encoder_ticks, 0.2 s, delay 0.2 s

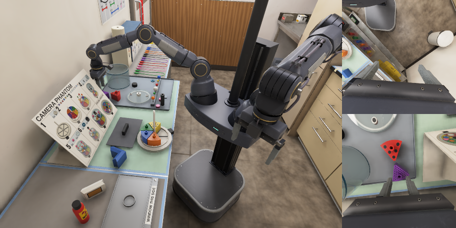R joints 41 48 1 48 -17 71 11, 487 -615 96, 0 0 -100, 75 67 0, 38. L joints -17 5 -23 94 -18 80 -3, 397 322 308, 0 0 -100, 0 100 0, 110. Torso joints 575. Base. Camera 854 459 758, -52 -58 -63, -76 64 4
2519,2599,2060,2589,1860,2860,2173,38,1850,2105,1784,3117,1840,2957,2017,110,575,0,0,2048

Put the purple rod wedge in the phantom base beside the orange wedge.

2522,2621,2055,2607,1856,2818,2175,27,1850,2105,1784,3117,1840,2957,2017,110,575,0,0,2048
